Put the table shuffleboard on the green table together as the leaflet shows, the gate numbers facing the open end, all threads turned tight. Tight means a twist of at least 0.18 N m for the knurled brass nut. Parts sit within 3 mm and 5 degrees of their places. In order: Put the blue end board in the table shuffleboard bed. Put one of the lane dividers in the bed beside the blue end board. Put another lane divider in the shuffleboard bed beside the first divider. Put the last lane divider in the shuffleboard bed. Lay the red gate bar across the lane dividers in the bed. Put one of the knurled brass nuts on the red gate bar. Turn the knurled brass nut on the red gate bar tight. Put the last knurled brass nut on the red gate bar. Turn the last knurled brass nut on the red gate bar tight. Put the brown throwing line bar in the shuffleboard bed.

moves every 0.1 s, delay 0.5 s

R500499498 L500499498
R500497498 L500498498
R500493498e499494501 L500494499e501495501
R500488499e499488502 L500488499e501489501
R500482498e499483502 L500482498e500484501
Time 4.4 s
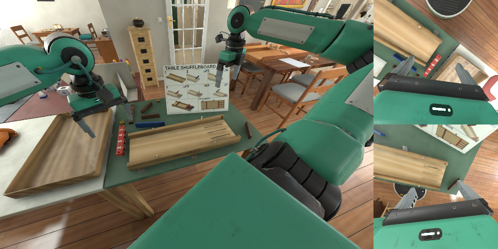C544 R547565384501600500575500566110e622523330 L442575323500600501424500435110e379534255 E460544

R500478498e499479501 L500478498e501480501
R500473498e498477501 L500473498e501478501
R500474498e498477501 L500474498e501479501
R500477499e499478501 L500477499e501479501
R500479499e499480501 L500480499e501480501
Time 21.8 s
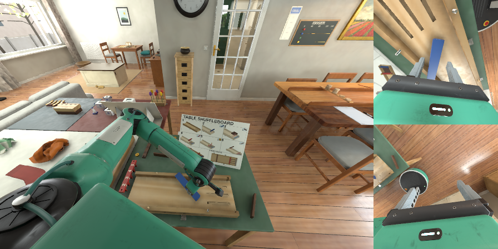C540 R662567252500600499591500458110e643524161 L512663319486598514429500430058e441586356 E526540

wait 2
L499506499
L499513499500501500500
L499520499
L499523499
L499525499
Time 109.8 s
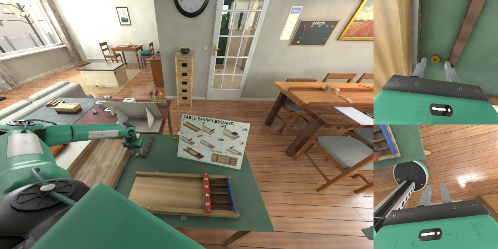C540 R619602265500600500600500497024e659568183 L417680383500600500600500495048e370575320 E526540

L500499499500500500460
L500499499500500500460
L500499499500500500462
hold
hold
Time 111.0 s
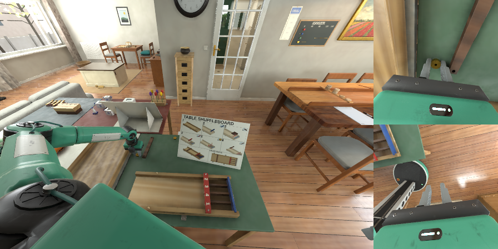C540 R619602265500600500600500497024e659568183 L416684383500600500600500495025e371576320 E526540

L536478471
L539481470
L540483469500501500500
L540485469
L540487468499502500500
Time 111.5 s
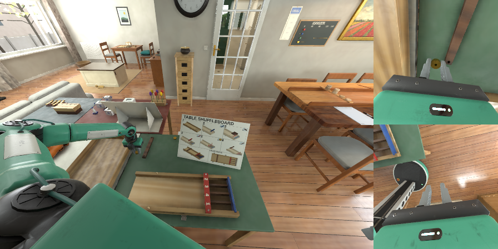C540 R619602265500600500600500497024e659568183 L422672379500600500600500495025e367571317 E526540

L540488468499502500500e511507513
L541488468500502499500e515507516
L540489468500502500500
L540490467499502500500
L540490468500502500500
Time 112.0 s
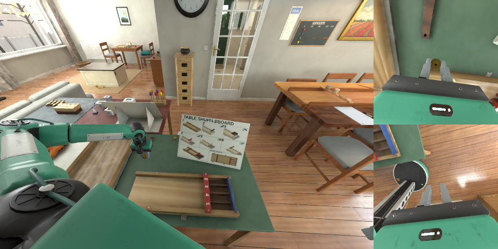C540 R619603265500600500600500497024e659568183 L441663364500600501600500494025e368572318 E526540

L541491467500503500500
L541492468
L541493467500502500500e537519525
L541493467500502500500e540518525
L541494467500502500500e545520523
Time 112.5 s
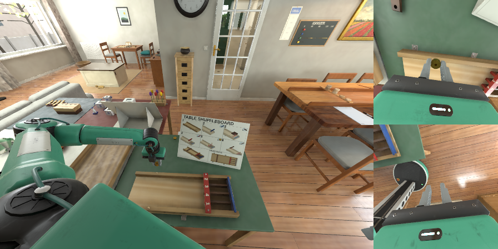C540 R619603265500600500600500497024e659568183 L465657345500600500600500490025e379579329 E526540

L540495468500502500500e548521520
L540497468500503500500e552522518
L541497467e555522515
L541499466499502499500e558521510
L541501466e559520506
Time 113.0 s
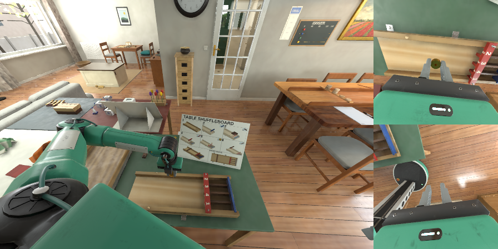C540 R619602265500600500600500497024e658567183 L488653328500600500599500486025e399590342 E526540

L539504467500501500500
L538507468
L532514473
L524520480500501499500
L511519490
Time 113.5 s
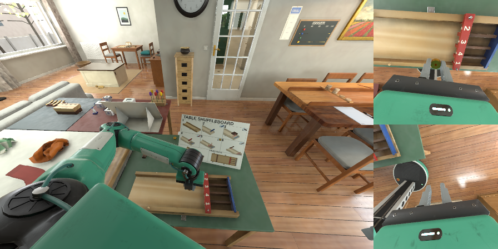C540 R619603265500600500600500497024e658568183 L511652310500600500598500482025e429601349 E526540

L501514497
L498507499
L499502500
hold
hold
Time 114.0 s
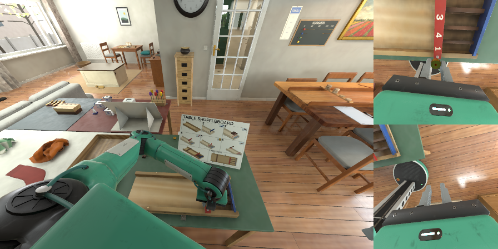C540 R619603265500600500600500497024e658567184 L528659297500600500598500481025e449611346 E526540

hold
hold
hold
hold
L498500499
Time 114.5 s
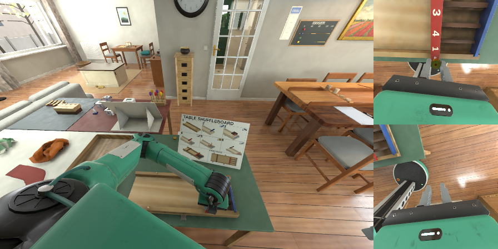C540 R619603265500600500600500497024e658567183 L528662296500600500598500481025e449612345 E526540

L497500500
hold
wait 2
L499502499
L498505500
L498506500
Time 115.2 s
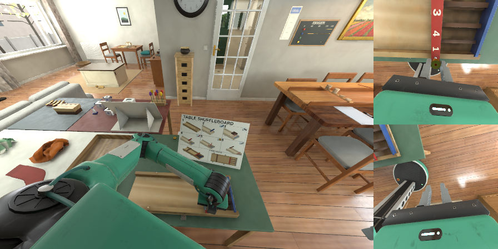C540 R619603265500600500600500497024e658567184 L528662297500600500598500481025e448612345 E526540

L498505500
hold
hold
hold
hold
hold
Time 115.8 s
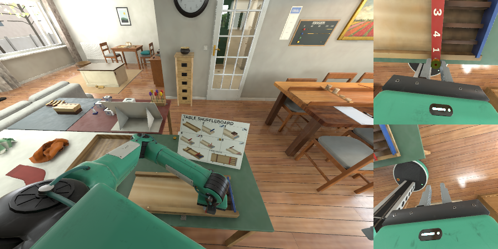C540 R619603265500600500600500497024e658567184 L528664297500600499598500481025e448613345 E526540

hold
L499500500
L499501500
L499502500
L499502500
L499501499
hold
L499500499
L499501499
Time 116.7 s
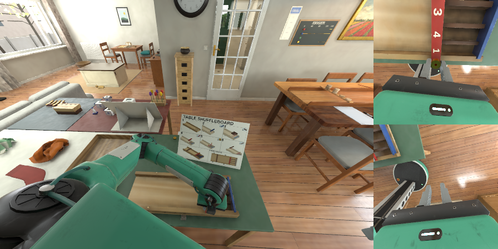C540 R619603265500600500600500497024e658567183 L528666297500600500598500481025e448613344 E526540

L499501500
L499503500
L499505500
L499507500
L499506501
L499502501
L499501501
hold
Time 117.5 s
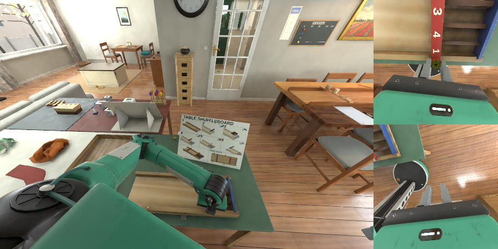C540 R619603265500600500600500497024e658568184 L528666297500600499598500481025e448614344 E526540

hold
L499501501500522500500e505488508
L499501501500544500500
L499501501500552500500
L499501501500553499500e511475512
L499501501500553499500
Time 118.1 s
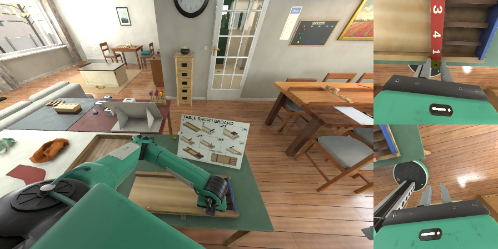C540 R619603265500600500600500497024e658568184 L528668297500600499598500481025e447614344 E526540

L499501501500553500500
L499501501499554500500
L499501501499554500500e512475509
L499501501499554500500
L499500501500552500500
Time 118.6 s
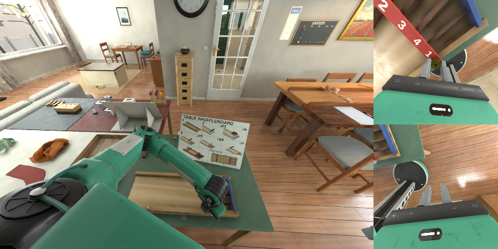C540 R619603265500600500600500497024e658568184 L528668297500600500545500411025e453602351 E526540

L499500501499553500500e513476506
L499500501499554500500
L499500501500553500500
L499500502500553500500e515475503
L499500502500554500500
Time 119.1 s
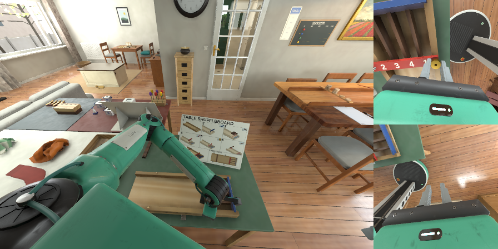C540 R619603265500600500600500497024e658568184 L528668297500600500449500414025e459590355 E526540

L499500502500553500500
L499500502500553500500e516475500
L499500502500554500500
L499500502500554500500
L499500502500554500500
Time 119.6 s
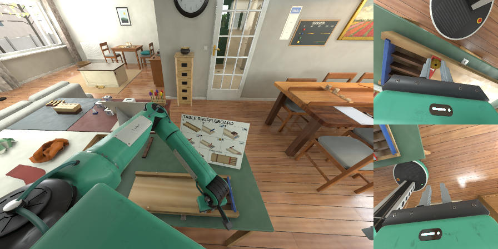C540 R619602265500600500600500497024e658568184 L528668296500600500401500487025e465579357 E526540

L500500502500553500500e520475495
L500499502500550500500
L499499502500530500500
L499499502501512500500
hold
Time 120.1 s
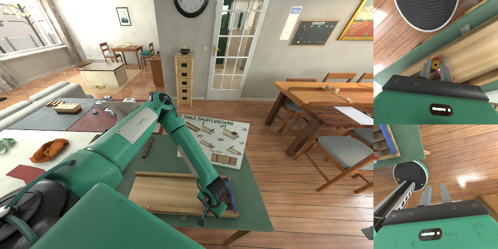C540 R619603265500600500600500497024e658568184 L528669296500600500443500582025e475565356 E526540

hold
L499499503501500500510
hold
hold
L499500500
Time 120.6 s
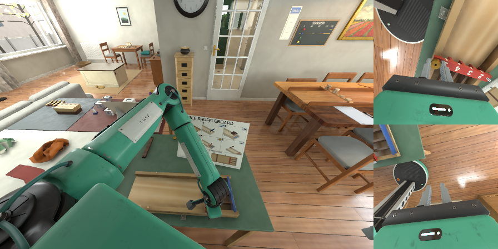C540 R619602265500600500600500497024e658568184 L527668296500600500488500599025e480558355 E526540

L499500499500496500500
L499499498500478500500
L499499499500459499500
L498500499500450499500
L498500500501448500500
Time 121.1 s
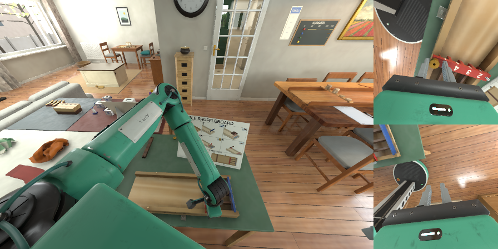C540 R619602265500600500600500497024e658567183 L528669297500600501488499599035e481558354 E526540

L499500499501448500500e485521503
L499500499501449500500
L499500499500448500500
L499500499500448499500
L498499500501448499500e486520499
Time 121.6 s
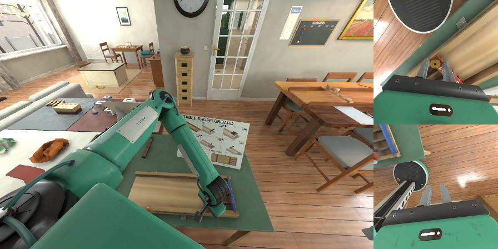C540 R619602265500600500600500497024e658567183 L528668297500600500425500567035e473568356 E526540

L498499499501448500500
L499500499501448500500
L499500499500449500500
L499500499500448500500
L499500500501448500500e488521495
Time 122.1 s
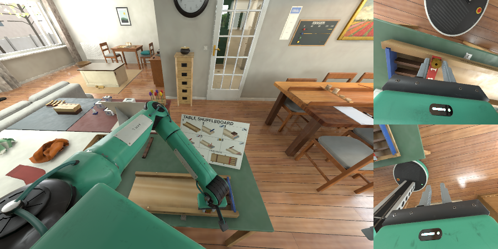C540 R619603265500600500600500497024e658567183 L528669297500600500403500475035e465580356 E526540

L499500500501448500500
L499499499501448500500
L499499499501448500500
L498500499501449500500
L498500499501449500500e490520491
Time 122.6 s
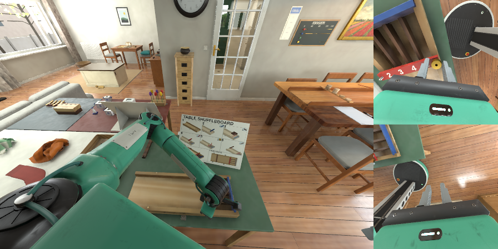C540 R619603265500600500600500497024e658567183 L528669297499600499467499406035e458592354 E526540

L499500499501449500500
L499500500501448500500
L499500500501451500500
L499499499501470500500
hold
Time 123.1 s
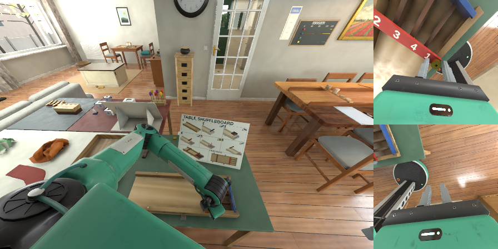C540 R619603265500600500600500497024e658567183 L528669297500600499560499420035e451605349 E526540

hold
L499500500500500500465
hold
hold
hold
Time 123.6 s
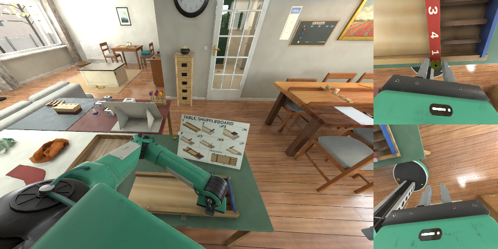C540 R619603265500600500600500497024e658568183 L528669297500600500597500474035e448613344 E526540

L499499500500504500500
L499499500500522500500
L499499500500541499500e508479513
L499499500499550499500
L498499500499553500500
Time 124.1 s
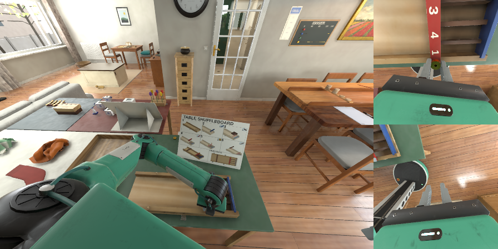C540 R619603265500600500600500497024e658568183 L528669297500600500597500474024e448614344 E526540

L498499500500552500500
L498499500500552500500e511475511
L498499501499552500500
L498499501499553500500
L498499501499552500500e511475508
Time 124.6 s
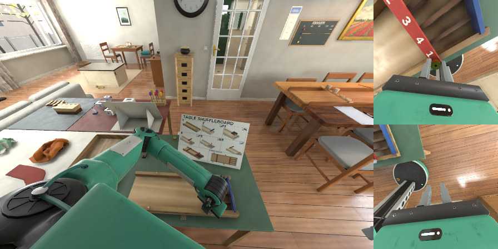C540 R619602265500600500600500497024e658568184 L528669297500600500556500417024e452604350 E526540

L498499502499552500500
L498499502499552500500
L498498502500552500500e514474505
L498498502500553500500
L499498503500553500500
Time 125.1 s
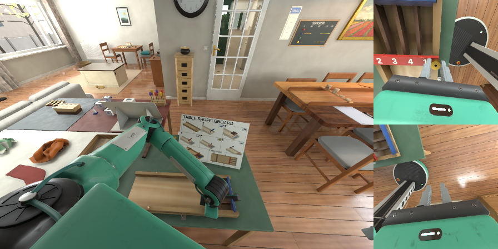C540 R619603265500600500600500497024e658568184 L528669297500600500472500404024e457594354 E526540

L499498503500552500500
L499498503500551500500e516474501
L499498503501552500500
L500498503501553500500
L500498503501552500500
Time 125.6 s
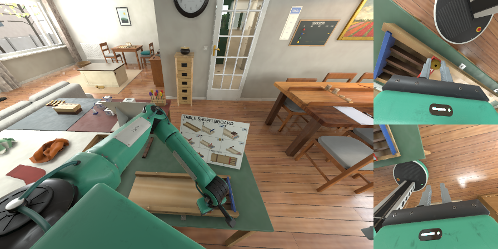C540 R619603265500600500600500497024e658568184 L528669296500600499402500481024e465579357 E526540

L500498503501552499500e517475497
L500498503500552500500
L501498503500549500500
L501498503501530499500
L501498503501511499500
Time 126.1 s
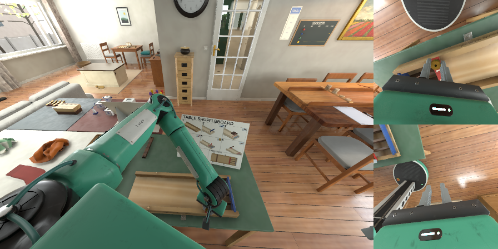C540 R619603265500600500600500497024e658568184 L528669296500600500429500571024e474567356 E526540

hold
hold
L501498503501500499511
hold
hold
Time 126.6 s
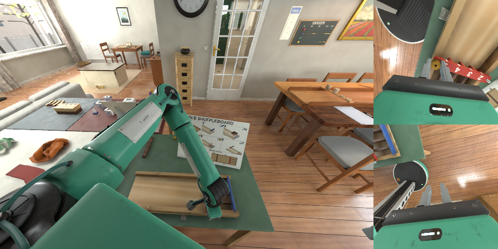C540 R619602265500600500600500497024e658568184 L527669296499600500487500599024e480559355 E526540

hold
L498499499500496500500
L498499498500478500500
L499499499500459500500e487517504
L499500499500450500500
L499500500501448500500
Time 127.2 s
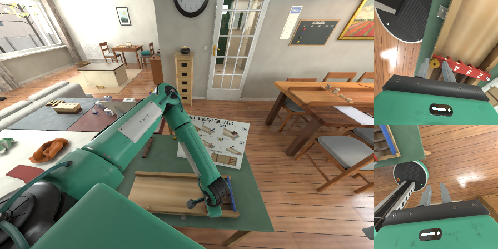C540 R619602265500600500600500497024e658567184 L528668297500600500487500599035e480558354 E526540

L498500499501449500500
L498499499501448499500e484521502
L498500499501449499500
L499500499501449500500
L499500500500448500500
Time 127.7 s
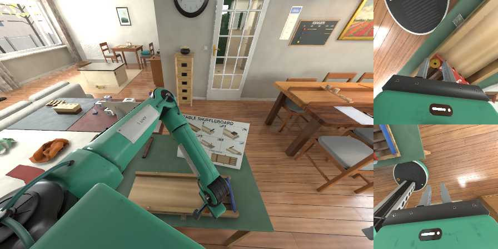C540 R619603265500600500600500497024e658568183 L528669297499600500432500574035e474567356 E526540

L499500500500448500500e486521498
L499499499501448500500
L499499499501448500500
L498500499501449499500
L498500499501448499500
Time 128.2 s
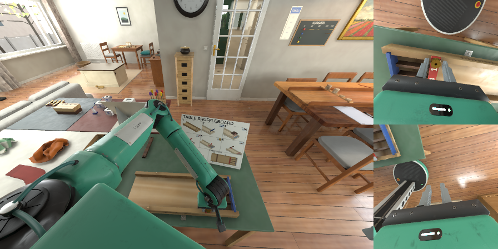C540 R619602265500600500600500497024e658567184 L528668297499600500401499485035e465580356 E526540

L499500499501448500500e489521494
L499500500501448500500
L500499500501449500500
L499499499500449500500
L498500499501449500500
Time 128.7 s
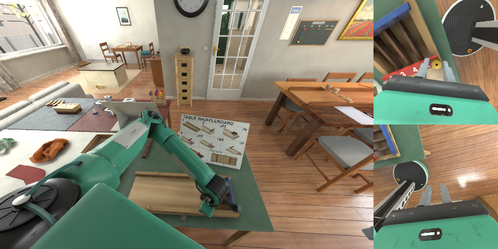C540 R619602265500600500600500497024e658567183 L528668297500600500449499414035e459590355 E526540

L498500499501448500500e491521490
L499500499501449500500
L499500500501452500500
L499500499501470500500
L499499499500490500500
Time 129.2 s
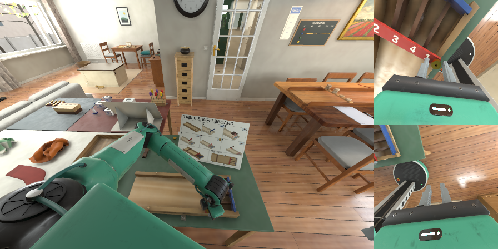C540 R619603265500600500600500497024e658567183 L528669297500600499552499415035e451605349 E526540

L499499500500498500500
L499499500500500500465
hold
hold
hold
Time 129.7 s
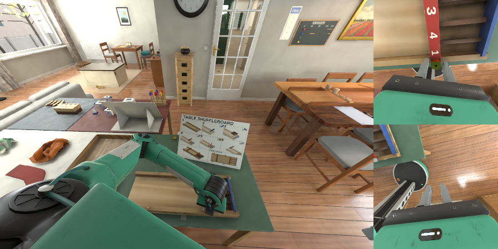C540 R619602265500600500600500497024e658567183 L528669297500600500596500473035e448613345 E526540

L499499500500504500500
L499499500500522500500
L499499500500541499500
L499499500500550499500e510475513
L498499500499552500500
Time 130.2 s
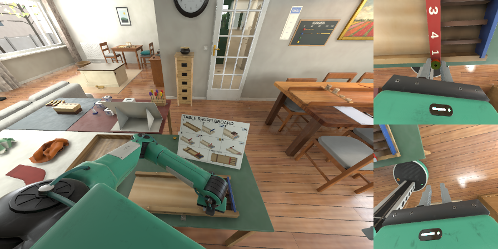C540 R619602265500600500600500497024e658567183 L528669297500600500597500474025e448613345 E526540

L498499500499553500500
L498499500500552500500
L498499501500552500500e512474510
L498499501499552500500
L498499501499552500500
